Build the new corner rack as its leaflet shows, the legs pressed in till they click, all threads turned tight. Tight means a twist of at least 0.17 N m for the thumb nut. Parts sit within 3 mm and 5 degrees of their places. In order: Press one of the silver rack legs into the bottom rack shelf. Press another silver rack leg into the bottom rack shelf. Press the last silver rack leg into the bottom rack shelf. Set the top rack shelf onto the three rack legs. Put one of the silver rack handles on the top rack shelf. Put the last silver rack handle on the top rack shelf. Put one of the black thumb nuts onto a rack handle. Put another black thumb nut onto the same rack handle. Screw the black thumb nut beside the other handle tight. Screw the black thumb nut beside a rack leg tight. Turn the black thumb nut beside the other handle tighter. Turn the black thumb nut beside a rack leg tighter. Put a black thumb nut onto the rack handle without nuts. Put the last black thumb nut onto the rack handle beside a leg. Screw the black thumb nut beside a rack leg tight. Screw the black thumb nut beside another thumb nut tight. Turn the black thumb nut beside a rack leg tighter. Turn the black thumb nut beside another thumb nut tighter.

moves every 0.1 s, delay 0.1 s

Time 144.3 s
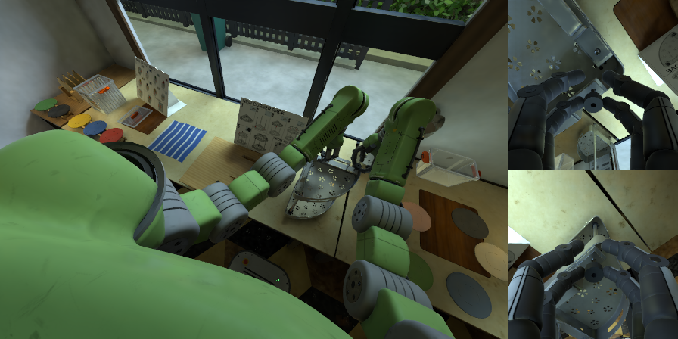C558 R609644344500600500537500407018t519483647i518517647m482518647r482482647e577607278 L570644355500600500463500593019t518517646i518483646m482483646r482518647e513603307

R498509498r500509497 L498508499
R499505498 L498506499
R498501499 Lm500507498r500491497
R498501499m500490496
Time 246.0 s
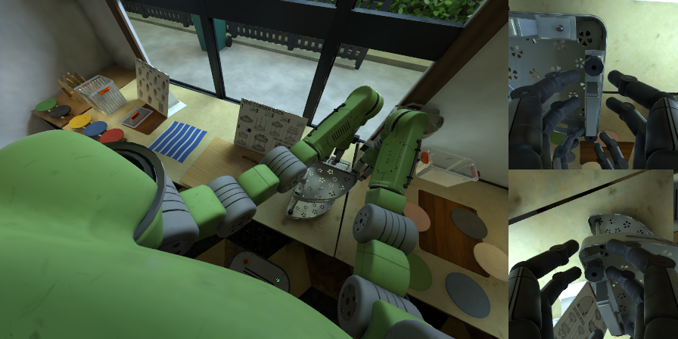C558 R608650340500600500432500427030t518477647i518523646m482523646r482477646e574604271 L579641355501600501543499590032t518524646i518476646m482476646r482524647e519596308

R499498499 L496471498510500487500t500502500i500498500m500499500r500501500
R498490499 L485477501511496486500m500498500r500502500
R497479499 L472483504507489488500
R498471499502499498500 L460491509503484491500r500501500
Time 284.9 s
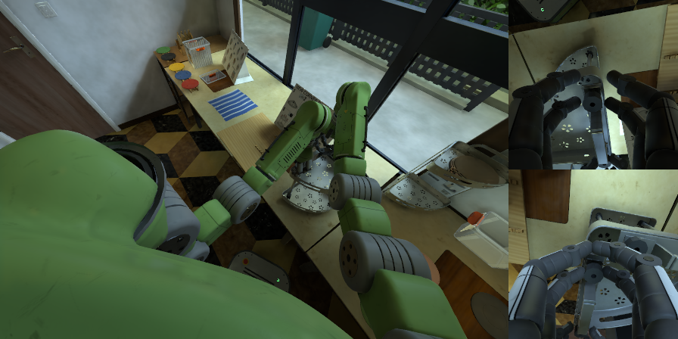C558 R578646367500600500556500417000t518493643i518505642m482518647r482483646e564603293 L542646342500600500442500581029t518522647i518478647m482477647r482523646e489606291

R502498491500553500500t500493503i500509504m500495499r500503499e501505497 L505500493499445500500t500495500i500505500m500506500r500495500e504499501
R500498491500553500500i500508503m500495498 L507499495500445500500e505498502
R500499492499542500500i500507502m500495498r500503499 L505500497500457500500t500495500i500505500m500506500r500495500e504498502
R499499495499521500500t500495501i500506501m500498499r500500499 L503498498500479500500t500495500i500505500m500505500r500501500
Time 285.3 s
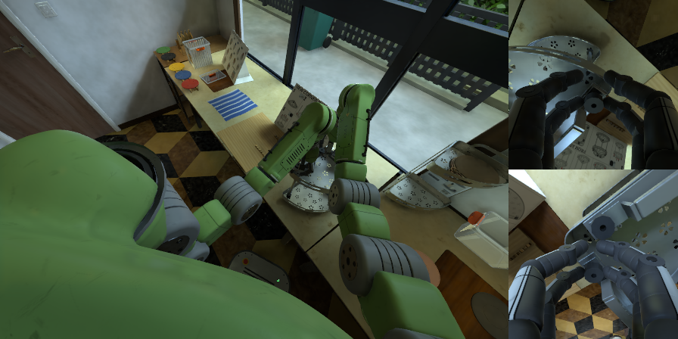C558 R578645364500600500486500401010t518487645i518513645m482519647r482482646e564606291 L545645341500600500402500519020t518518646i518482647m482482647r482520647e490605291

Rt500492501i500508502m500502500r500497500 L500499498500494500500t500498499i500504498m500506498r500494498
Rt500492501i500508501m500504500r500496500 L499500499500500500500t500494497i500510496m500513495r500487495
R499495501500487500500i500506501r500496501 L497500500500513500500t500490495i500516493m500519491r500480492
R499488504500466500500 L494499501500535500500t500490496i500515494m500520491r500479492
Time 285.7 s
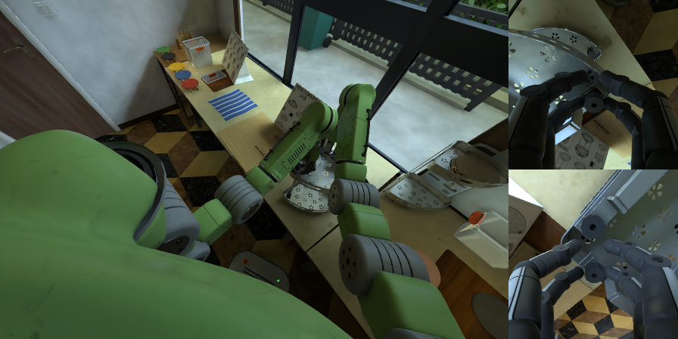C558 R578644364500600499488499401026t518479647i518521646m482522647r482479646e564605291 L545645341500600499402500521003t518511644i518492643m482484647r482519646e490604291

R499487505500451500500t500499500 L492499502500550500500
R497493505500447500500 L492499503500554500500t500499500i500501499m500515494r500484494e497494501
R495501505501447500500 L493499505500555500500t500506502i500492503m500505498r500495498e499499503
R494509505501447500500 L495499506500555499500t500507503i500491504m500504499r500496499e501501505
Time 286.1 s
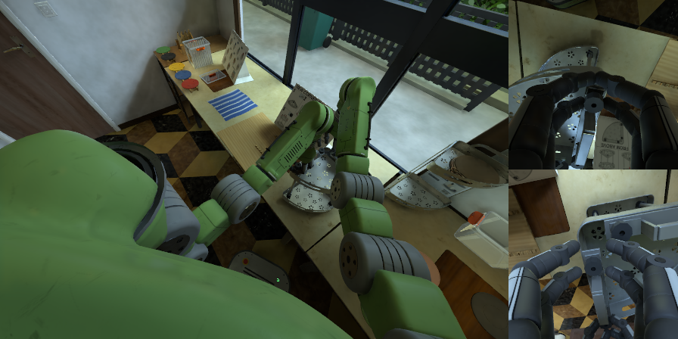C558 R577643367500600500560500420028t518478647i518522647m482523647r482477647e564600294 L542646343500600499446500584000t518509643i518494642m482483647r482518646e489603291

R494512503500447500500t500505500i500495500m500495500r500506500e499500501 L497499507500555499500t500504501i500495502m500508497r500493498e501497505
R493505502501448500500e499501502 L498499507501555500500t500496498i500506497m500516494r500485495e503496506
R494500501501459500500t500505500i500495500m500495500r500506500e499502500 L499499505501543500500t500495498i500506497m500514494r500486495e503497505
R497498499501479500500t500505500i500495500m500495500r500501500 L500498502501522500500t500502500i500498500m500506497r500494498
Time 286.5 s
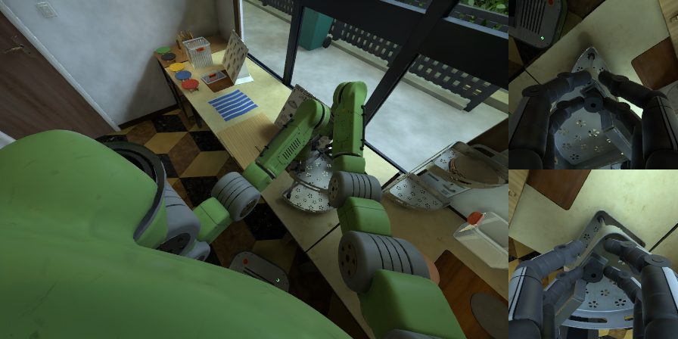C558 R575646369500600500598500480019t518482647i518518647m482519647r482481647e562600294 L542646346500600499518501598000t518510643i518494642m482483647r482518646e489602292

R499499498500494500500t500503499i500496498m500495498r500507497 Lt500510503i500487504m500498500r500502500
R500499497500500500500t500506497i500490496m500488495r500514495 L500499498500500500500t500512503i500484504m500495500r500505500
R501499497500513500500t500510495i500484493m500482492r500521491 L499499496500486500500i500488503m500495500
R504498496500534500500t500509496i500485494m500480492r500521491 L499499493500465500500m500496500
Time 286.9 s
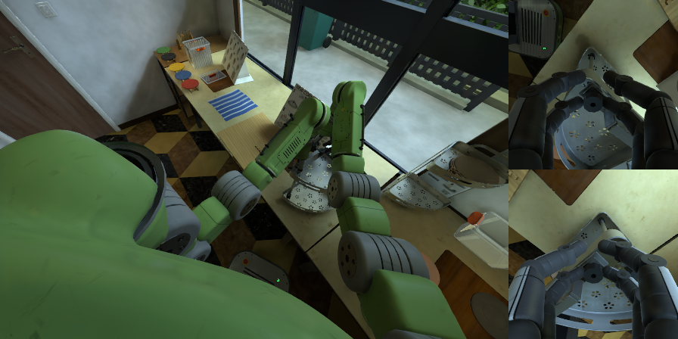C558 R575646368500600500598500478003t518489644i518508643m482518646r482482647e562601294 L542646346500600500516500599025t518521646i518480646m482479646r482521646e489602292

R506498495500549500500i500491496m500481492 L500500491500450500500m500498500
R507499494500553500500t500501500i500499499m500485494r500516494 L502500491500445500500t500501500
R506499492500553500500t500494502i500509503m500495498r500506498 L503500491500445500500m500501500e503505500
R504498491500553500500t500493503i500509504m500496499r500505499e502504499 L505499492500446500500e503500500
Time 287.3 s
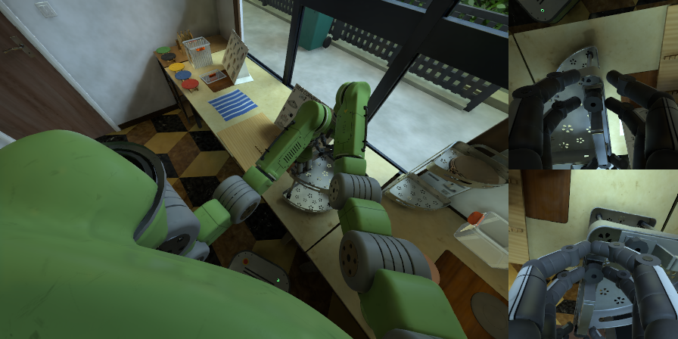C558 R578646367500600500556500417000t518491643i518506642m482518646r482483646e564603293 L542646342500600500442500581029t518522646i518478647m482477647r482523646e489606291

R502498491500553500500t500496501i500505502m500492497r500508497 L506499493500445500500t500495500i500505500m500505500r500496500e504499501
R500499490500553500500t500505498i500494497m500484494r500516494e501504500 L507499495500445500500e505499502
R499499492499542500500t500505498i500495498m500485495r500513495e500503496 L505500497500457500500i500505500m500505500e504500502
R499498495500521500500t500498500i500502500m500493497r500506497 L503499498500478499500t500499500i500502500m500502500r500499500
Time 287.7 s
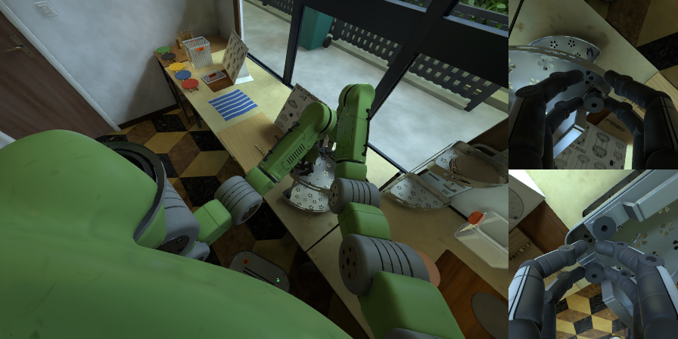C558 R578646364500600500486500401000t518490643i518507642m482519646r482483646e564606291 L545646341500600500402500519020t518518646i518482647m482481647r482521647e490606291

R499499497500506500500t500489503i500513504m500501500r500497500 Lt500496498i500507497m500507497r500493497
Rt500487503i500516504m500504500r500494500 L499499498t500492497i500513495m500513495r500485495
Ri500512503r500494500 Lt500488495i500517492m500518492r500481492
Rt500496501m500503500 L499499499500500500500t500492496i500513494m500517493r500482493
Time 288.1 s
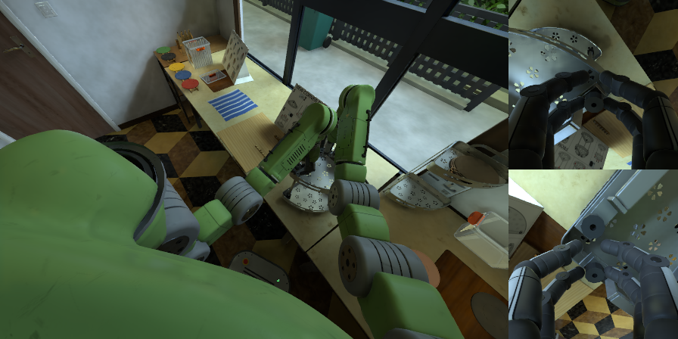C558 R578645363500600500481500402025t518478646i518520646m482522647r482479646e564606291 L545646340500600500401501514001t518510644i518493642m482484646r482519646e490606290

Rm500501500r500498500 Lt500496498i500507497
R500495500500488500500 L498499499500513500500t500504502i500495503m500508498r500492498
R499489504500467500500r500501500 L495498500500535500500t500508503i500489505m500501500r500498500
R498488506500451500500 L493499501500550500500
